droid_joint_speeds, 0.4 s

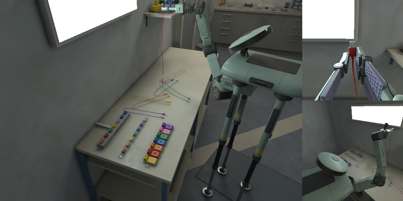R joints 41 121 -25 76 -113 82 25, 747 35 1517, 95 29 -10, 29 -96 0, 15. Torso joints 584. Base. Camera -168 1296 1810, 52 -63 -57, -77 -63 -1

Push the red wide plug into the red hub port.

[-0.01, 0.02, 0.00, -0.03, -0.02, -0.02, -0.01, 0.90, 0.001, 0.000, 0.000, 0.000]
